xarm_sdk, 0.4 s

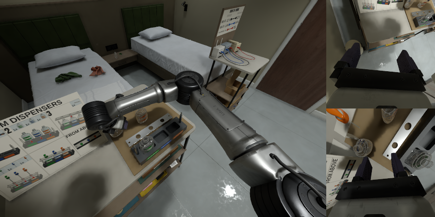R 571 -168 173, 25 -37 -90, -84 -54 -2, 50. L 336 398 327, 61 -47 -63, -57 -82 7, 94. Base. Head -49 47. Camera 212 -60 622, 44 -51 -74, -76 -66 0
right.set_servo_cartesian([571.3, -167.8, 173.0, -178.9, -26.4, -57.7])
right.set_gripper_position(455)
left.set_servo_cartesian([335.6, 398.3, 326.8, 173.7, -50.5, -29.7])
left.set_gripper_position(850)
base.move(0.0, 0.0, 0.0)
head.move(-49.1, 47.3)

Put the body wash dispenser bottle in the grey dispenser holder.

right.set_servo_cartesian([647.8, -141.9, 167.0, -179.6, -23.9, -84.0])
left.set_servo_cartesian([335.4, 398.4, 327.1, 173.7, -50.5, -29.7])
base.move(0.0, -0.3, 0.0)
